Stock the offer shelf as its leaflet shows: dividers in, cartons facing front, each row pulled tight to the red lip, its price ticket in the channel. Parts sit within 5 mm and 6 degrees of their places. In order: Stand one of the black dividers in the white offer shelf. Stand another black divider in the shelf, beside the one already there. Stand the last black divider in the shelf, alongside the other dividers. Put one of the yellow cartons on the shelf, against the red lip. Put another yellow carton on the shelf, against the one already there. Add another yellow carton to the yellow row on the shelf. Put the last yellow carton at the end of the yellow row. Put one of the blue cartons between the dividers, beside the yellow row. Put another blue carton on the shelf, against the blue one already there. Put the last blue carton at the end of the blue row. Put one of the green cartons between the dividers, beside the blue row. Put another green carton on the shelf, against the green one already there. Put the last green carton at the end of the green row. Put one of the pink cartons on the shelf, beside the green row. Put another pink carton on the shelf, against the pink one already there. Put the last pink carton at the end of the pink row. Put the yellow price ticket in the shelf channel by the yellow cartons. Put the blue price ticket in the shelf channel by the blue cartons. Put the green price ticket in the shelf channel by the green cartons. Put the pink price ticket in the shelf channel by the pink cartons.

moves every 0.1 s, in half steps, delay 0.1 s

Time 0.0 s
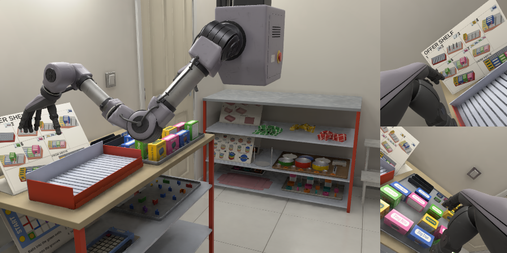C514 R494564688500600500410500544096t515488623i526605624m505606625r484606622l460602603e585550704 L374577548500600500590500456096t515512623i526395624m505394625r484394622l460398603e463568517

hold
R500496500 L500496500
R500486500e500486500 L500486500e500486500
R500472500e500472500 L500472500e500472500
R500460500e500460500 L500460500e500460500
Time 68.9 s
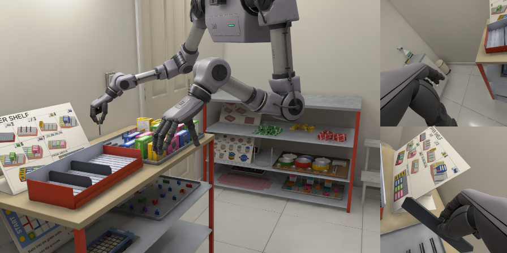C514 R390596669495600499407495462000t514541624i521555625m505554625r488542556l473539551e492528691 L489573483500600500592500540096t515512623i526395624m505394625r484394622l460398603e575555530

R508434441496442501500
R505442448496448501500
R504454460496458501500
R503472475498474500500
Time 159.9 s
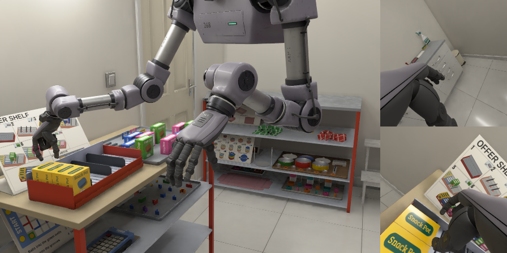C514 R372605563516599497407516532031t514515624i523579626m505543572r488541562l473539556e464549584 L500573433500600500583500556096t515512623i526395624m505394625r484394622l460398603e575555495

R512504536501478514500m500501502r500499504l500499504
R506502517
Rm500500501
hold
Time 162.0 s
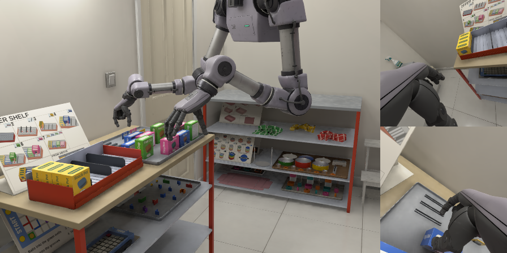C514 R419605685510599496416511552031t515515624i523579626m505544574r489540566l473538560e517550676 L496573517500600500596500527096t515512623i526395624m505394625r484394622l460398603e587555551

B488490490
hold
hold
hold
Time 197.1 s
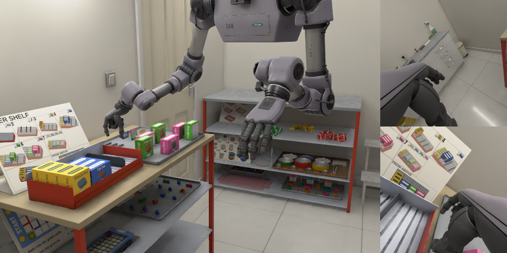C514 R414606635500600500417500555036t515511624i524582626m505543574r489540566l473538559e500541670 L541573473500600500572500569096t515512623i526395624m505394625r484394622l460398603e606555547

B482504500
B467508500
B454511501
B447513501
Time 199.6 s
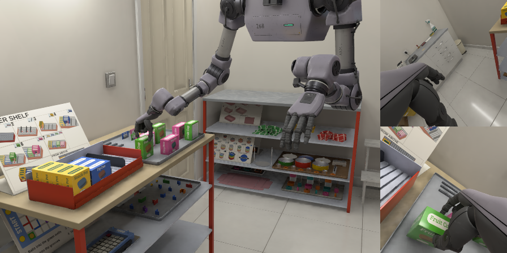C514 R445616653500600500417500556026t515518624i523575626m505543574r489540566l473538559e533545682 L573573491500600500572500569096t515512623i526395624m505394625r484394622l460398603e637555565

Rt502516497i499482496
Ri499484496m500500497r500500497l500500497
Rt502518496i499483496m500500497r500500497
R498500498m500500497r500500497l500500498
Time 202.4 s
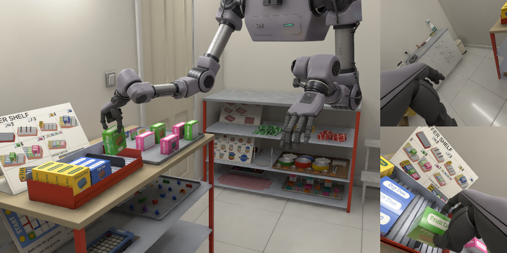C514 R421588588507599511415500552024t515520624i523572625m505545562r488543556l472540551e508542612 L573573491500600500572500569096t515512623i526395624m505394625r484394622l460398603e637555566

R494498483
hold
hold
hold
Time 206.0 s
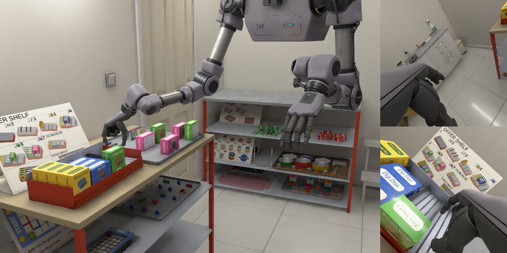C514 R422606602500600500403500523035t515512624i524581625m505543574r489540566l473538560e516551638 L573573491500600500572500569096t515512623i526395624m505394625r484394622l460398603e637555565

hold
B498499498
B491494490
B479487478
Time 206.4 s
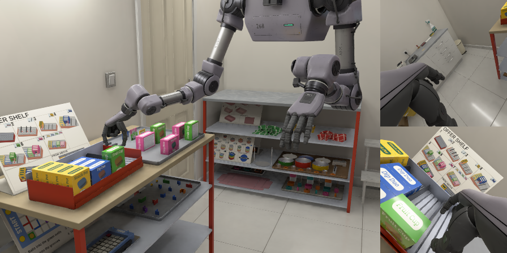C514 R422606605500600500403500524035t515512624i524581625m505543574r489540566l473538560e517551640 L572572492500600500573500569096t515512623i526395624m505394625r484394622l460398603e637555566

B467481466
B457476457
B450473450
B445470446
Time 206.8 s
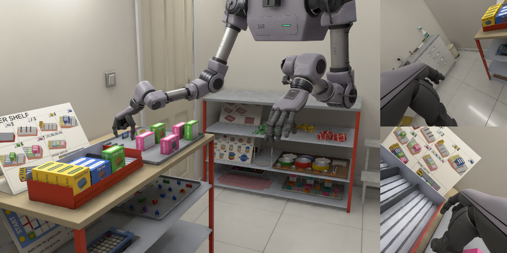C514 R427606638500600500406500534035t515512624i524581625m505543574r489540566l473538560e524551659 L565573511500600500579500561096t515512623i526395624m505394625r484394622l460398603e637555576

B445470444
B446471445
B451474450
B457477457
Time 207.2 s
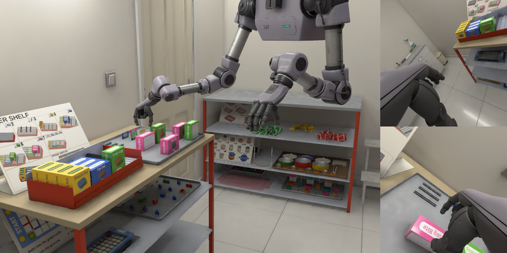C514 R446606696500600500414500550035t515512624i524581625m505543574r489540566l473538560e547551702 L559573545500600500589500546096t515512623i526395624m505394625r484394622l460398603e641555598

B468482467
B479487478
B491495491
hold
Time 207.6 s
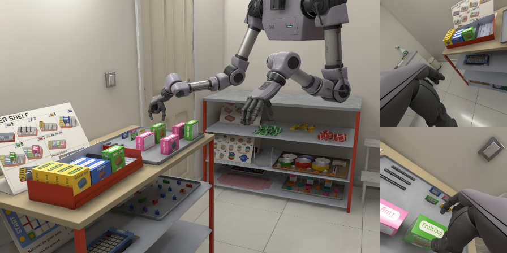C514 R456606717500600500417500556035t515512624i524581625m505543574r489540566l473538560e557551716 L558573559500600500592500539096t515512623i526395624m505394625r484394622l460398603e644555605

R499500496502500500500
hold
hold
hold
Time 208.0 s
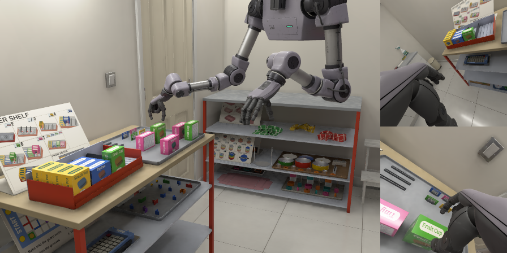C514 R456606716500600501417500556035t515512624i524581625m505543574r489540566l473538560e557551716 L558573558500600500592500539096t515512623i526395624m505394625r484394622l460398603e644555605

hold
R502518498500498500500
R504536497
R505544497
R502540498t500502500i500498500
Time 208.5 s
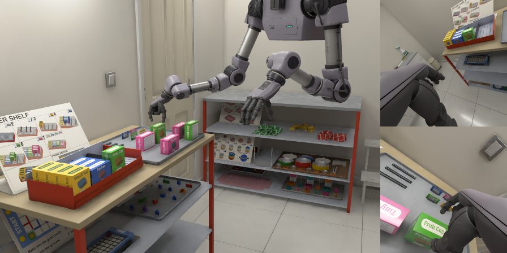C514 R456610716500600501417500556035t515512624i524581625m505543574r489540566l473538560e557551715 L558573558500600500592500539096t515512623i526395624m505394625r484394622l460398603e644555605

R500526500t500505500i500495500
R500512500i499492500
R500504500t500504500i500495500
R500504500t500503500i500495500
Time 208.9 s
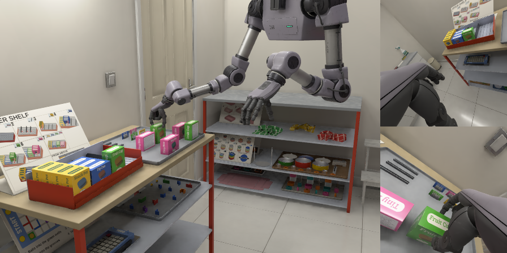C514 R456615716500600501417500555029t515515624i523577625m505543574r489540566l473538560e556551713 L558573558500600500592500539096t515512623i526395624m505394625r484394622l460398603e644555605

Rt500503500i500496500
Rt500503500i500501500
Ri500497500
Rt500509499i499490498m500500498r500500498l500500498
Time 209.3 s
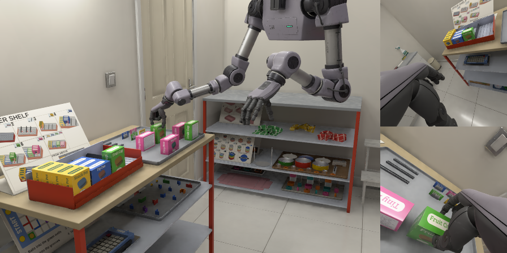C514 R456616716500600501417500555026t515517624i523574626m505543574r489540566l473538560e556551713 L558573558500600500592500539096t515512623i526395624m505394625r484394622l460398603e644555605

R500498500t501514498i499483496m500500497r500500497
R500482500t501516497i499483496m500500497l500500497
R500462500t502518497i499483496m500500497r500500497
R498438498t503518496m500500497r500500497l500500498
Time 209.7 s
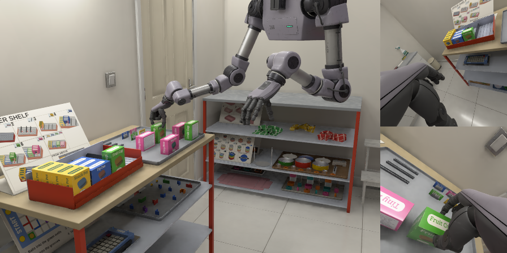C514 R457615716500600501417500556024t514519624i523571625m505543571r489540564l473538557e557551714 L558573558500600500592500539096t515512623i526395624m505394625r484394622l460398603e644555605

R495422495499502496500m500500497l500500498
R485414485500506490500m500500497r500500497l500500498
R474416473501510484500t503516497i499484496m500500497l500500498
R463426461501514475500t503515497m500500497r500501497l500501498
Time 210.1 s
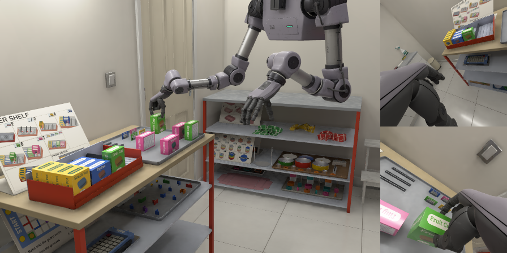C514 R455597714505600501419503558023t514520624i523572626m505543567r489540560l473538555e552549713 L558573558500600500592500539096t515512623i526395624m505394625r484394622l460398603e644555605

R458440456500516471500t503514497i499485496m500500497r500501497l500501498
R461454461499516474500t503514498m500501498l500501498
R473470469500512480500i499486497m500501498r500501498
R488486484500506490500i499485496l500501499
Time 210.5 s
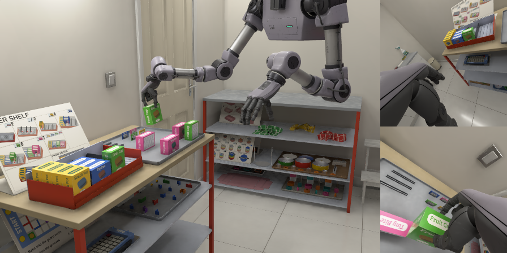C514 R448587706521598499426516566023t515519624i523572625m505544564r488541557l473539552e538541703 L558573558500600500592500539096t515512623i526395624m505394625r484394622l460398603e644555605

R497496495t503515497m500501499r500502499l500501499
Ri499486496
hold
hold
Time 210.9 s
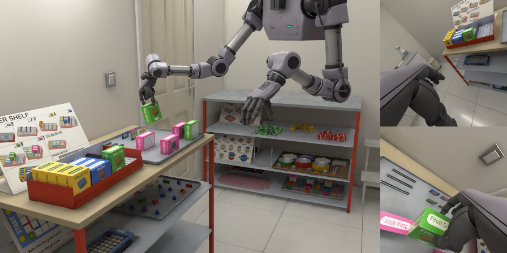C514 R447585704525597498429520568024t515519624i523571625m505545563r488543555l472540551e534538700 L558573558500600500592500539096t515512623i526395624m505394625r484394622l460398603e644555605

Rt502516497i499484496
Rt502517497i498483496 B502502501
B508506503
B517512506
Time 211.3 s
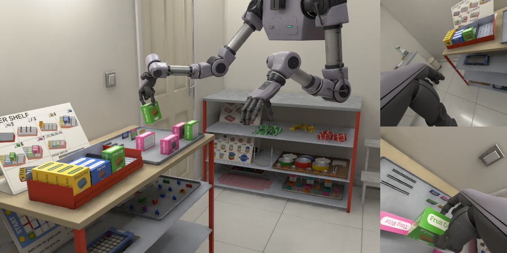C514 R446585702525597499429520567024t515519624i523572625m505545563r488543555l472540551e533538698 L558573557500600500592500540096t515512623i526395624m505394625r484394622l460398603e644555604

B526518509
Rt503516497i499484496 B534524512
Rt503515497i499485496 B540529515
Rt503514498i499486497l500501500 B546534517
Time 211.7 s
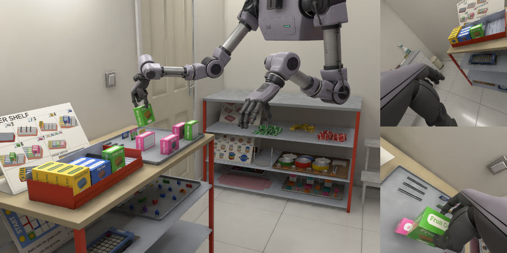C514 R438585686525597499427520565024t515519624i523572625m505545563r488543555l472540551e526538688 L554573544500600500591500542096t515512623i526395624m505394625r484394622l460398603e639555595

Rt503513498 B551537518
Ri499487497 B554539519
B556541520
Rt502513498 B554540520
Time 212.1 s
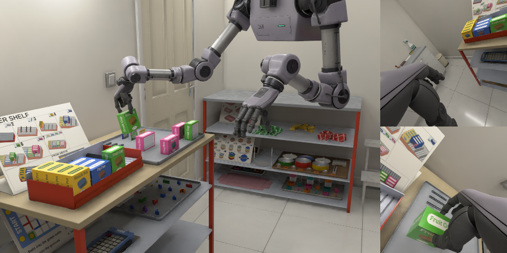C514 R421585647525597501423520561024t516519624i523572626m505545563r488543555l472541551e508538652 L545573513500600500588500548096t515512623i526395624m505394625r484394622l460398603e627555568

Ri499488497 B553539520
B550537519
B546534517
B542531515
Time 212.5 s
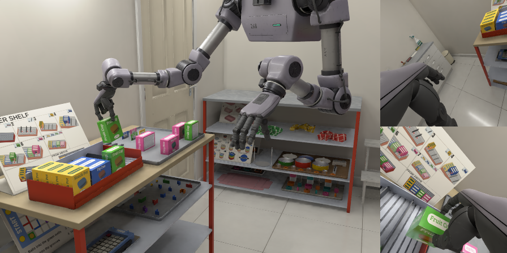C514 R410585617525597502420520557024t516519624i523572626m505545563r488543555l472541551e498538629 L541573489500600500585500552096t515512623i526395624m505394625r484394622l460398603e620555550

B536526513
Rt502514498i499487497 B528520510
B519514507
B511508504
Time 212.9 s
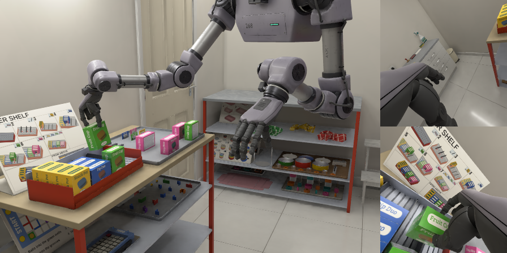C514 R402585593525597503418520554024t516519625i523572626m505545563r488543555l472541551e488538605 L538573470500600500583500555096t515512623i526395624m505394625r484394622l460398603e614555531

hold
Rt501513497
hold
hold
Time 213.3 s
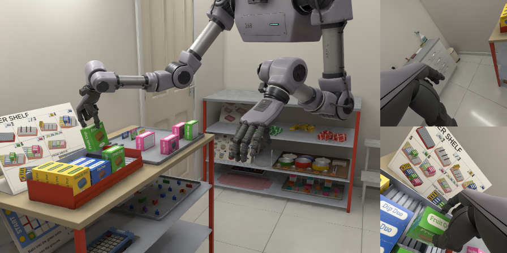C514 R402585592525597503418520554024t515519624i523572626m505545563r488543555l472541551e488538604 L538573469500600500583500555096t515512623i526395624m505394625r484394622l460398603e614555530

hold
Rt503516497i499485496
Rt503517497i499484496
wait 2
R508518498502502500500
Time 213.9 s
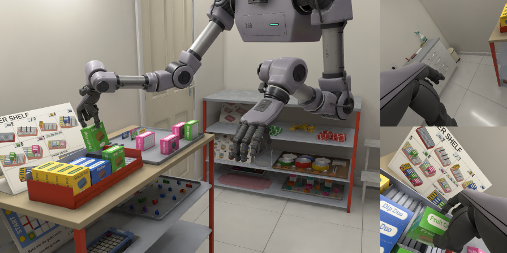C514 R402585592525597503418520554024t515519624i523572625m505545563r488543555l472541551e488538604 L538573469500600500583500556096t515512623i526395624m505394625r484394622l460398603e614555531

R516538497504504497500
R517552494
R511550494502502500500t503515497
R506538491
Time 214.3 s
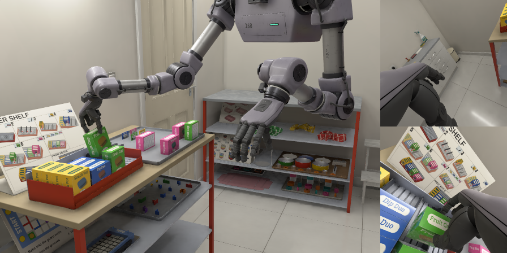C514 R405593591526596504419520555024t515519624i523572625m505545563r488543555l472541551e490539602 L538573469500600500583500556096t515512623i526395624m505394625r484394622l460398603e614555531

R502526489
R504530501491500504500
R512544516481500508500
R519548521481500508500
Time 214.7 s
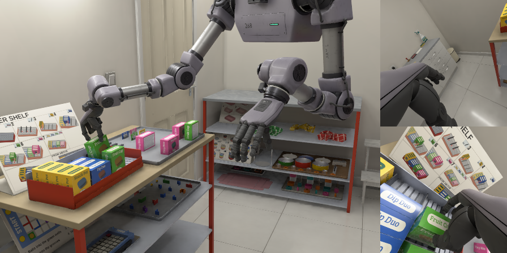C514 R405599589525597502419520555024t515519624i523572625m505545563r488543555l472541551e491539602 L538573468500600500583500556096t515512623i526395624m505394625r484394622l460398603e614555531

R515536511487500507500t502512498i499489497
R509520502t501504499i500496499
Rt500499500i500501500
R502500500
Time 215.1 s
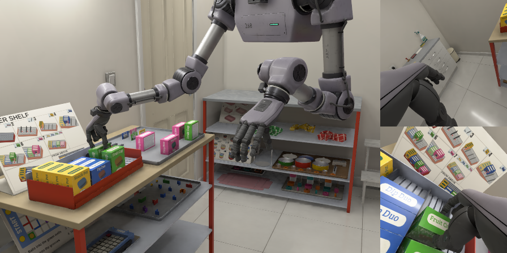C514 R408607592521597493418522553025t515518624i523572625m505545563r488543555l472541551e496544608 L538573469500600500583500555096t515512623i526395624m505394625r484394622l460398603e614555530

Rt500499500i500501500
hold
Rt500497500i500503500
Rt500496500i500504500
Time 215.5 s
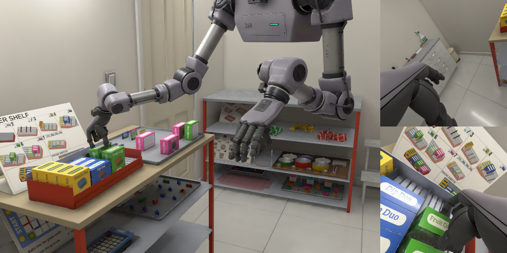C514 R409607592521597493418522553028t515517624i523574625m505545563r488543555l472541551e496544608 L538573469500600500583500555096t515512623i526395624m505394625r484394622l460398603e614555531

Rt500497500i500503500
Rt500499500m500500501
hold
R500494498
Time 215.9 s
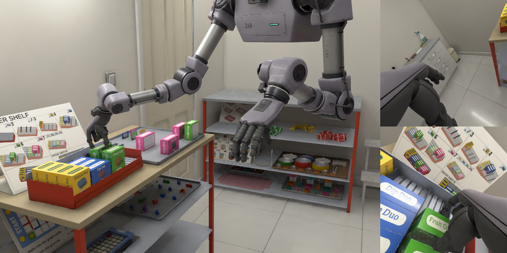C514 R409607592521597493418522553032t515514624i523577626m505545563r488543555l472541551e496544608 L538573469500600500583500555096t515512623i526395624m505394625r484394622l460398603e614555531

R500488498
R500484500
R501480504500498500500t500498500i500502500m500499502r500499503l500499502
R504472509500488500500t500497500i500504500m500498506r500497506l501498505
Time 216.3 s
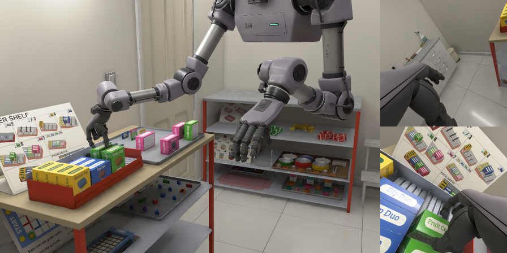C514 R409604592521597493418522553033t515514624i523577626m505545563r488543555l472541551e496544608 L538573469500600500583500556096t515512623i526395624m505394625r484394622l460398603e614555531

R510472518500474500500t500498500m500498507r500497507l501497506
R522486538500452502500m500499507r500498506l500498505
R529498553499432504500m500500505r500500505l500499504
R535506562499422506500r500500503
